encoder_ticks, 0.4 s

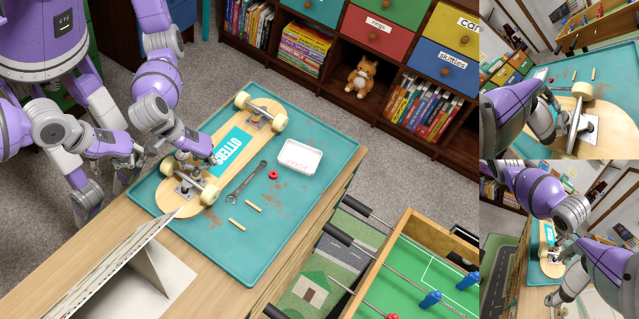R joints 99 71 -109 135 -126 35 -165, 332 -139 178, 0 0 -100, 50 87 0, 74, tips 15 2 124, 23 91 125, 6 91 125, -10 40 66. L joints 39 5 -53 98 -21 -105 88, 421 27 68, 0 0 -100, -74 -67 0, 2, tips 18 -34 106, 19 -57 108, 7 -44 63, -10 -43 56. Torso joints 467. Base. Camera 827 -478 967, -30 53 -79, 80 59 9
3169,2858,802,3586,614,2448,172,74,15,2,124,23,91,125,6,91,125,-10,40,66,2491,2108,1448,3159,1811,852,3045,2,18,-34,106,19,-57,108,7,-44,63,-10,-43,56,467,0,0,2048

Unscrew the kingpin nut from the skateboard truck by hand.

3168,2856,803,3586,613,2448,173,75,15,2,124,23,92,125,6,91,125,-10,40,66,2511,2251,1395,3259,1948,1041,2840,7,18,-30,107,19,-60,108,7,-44,63,-10,-43,56,468,0,0,2048
